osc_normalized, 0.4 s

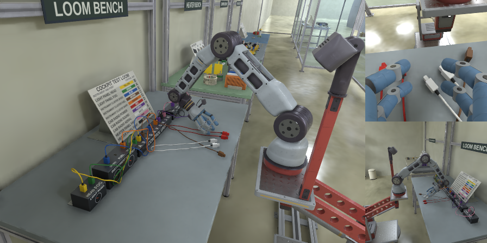R 633 -148 80, -81 9 -58, 11 99 0, 42, tips 18 -29 147, 18 29 147, -18 29 147, -18 -29 147. Base. Camera 421 1015 679, 27 -86 -44, -94 -33 4

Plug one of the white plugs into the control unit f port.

[0.004, 0.053, -0.001, 0.006, 0.002, 0.473, 0.34, 0.000, 0.000, 0.000, 0.000, 0.000, 0.000, 0.000, 0.000, 0.000, 0.000, 0.000, 0.000, 0.000, 0.000, 0.000]
